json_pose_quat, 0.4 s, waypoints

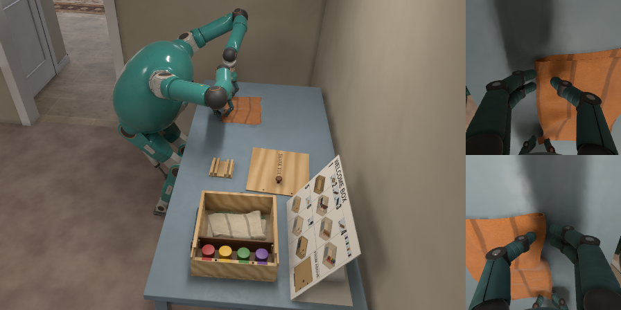R 348 -114 31, 0 -1 -100, -100 2 0, 21, tips 0 -20 146, 12 18 147, -12 17 147. L 350 78 32, -1 0 -100, 100 -1 -1, 21, tips 0 20 146, 12 -19 147, -12 -19 147. Base. Camera 570 -1727 1090, -8 77 -63, 99 13 4
{"right": {"position": [0.348, -0.114, 0.031], "rotation": [0.002, 0.700, -0.714, 0.005], "gripper": 0.021, "thumb": [0.000, -0.020, 0.146], "index": [0.012, 0.018, 0.147], "middle": [-0.012, 0.017, 0.147]}, "left": {"position": [0.350, 0.078, 0.032], "rotation": [0.004, -0.711, -0.703, 0.001], "gripper": 0.021, "thumb": [0.000, 0.020, 0.146], "index": [0.012, -0.019, 0.147], "middle": [-0.012, -0.019, 0.147]}, "base": [0.000, 0.000, 0.000]}

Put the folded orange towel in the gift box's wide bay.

{"right": {"position": [0.344, -0.115, 0.036], "gripper": 0.030, "thumb": [0.000, -0.025, 0.146], "index": [0.012, 0.023, 0.147], "middle": [-0.012, 0.023, 0.147]}, "left": {"position": [0.346, 0.078, 0.038], "gripper": 0.031, "thumb": [0.000, 0.026, 0.146], "index": [0.012, -0.024, 0.147], "middle": [-0.012, -0.024, 0.147]}}
